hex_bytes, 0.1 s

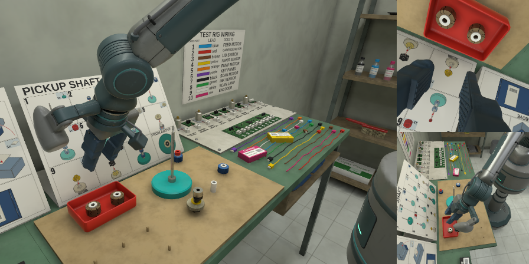R -207 301 484, -40 87 27, -56 0 -83, 35. Base. Camera 1248, 3 41 91, 100 -6 0

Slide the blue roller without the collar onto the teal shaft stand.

8097667407838B26DF9BE800800800
